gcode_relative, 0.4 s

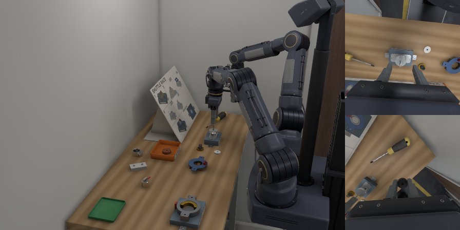R 346 -456 999, 0 0 -100, -61 -80 0, 26. L 400 -239 973, 0 0 -100, -8 100 0, 56. Base. Camera -4 1431 1737, 32 -86 -40, -94 -34 0

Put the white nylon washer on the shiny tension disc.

T1 G91 G1 X0.0 Y0.0 Z0.0 A0.0 B0.0 C0.0 S17.0
T2 G91 G1 X-32.5 Y71.5 Z-18.9 A0.0 B0.0 C0.0 S43.8
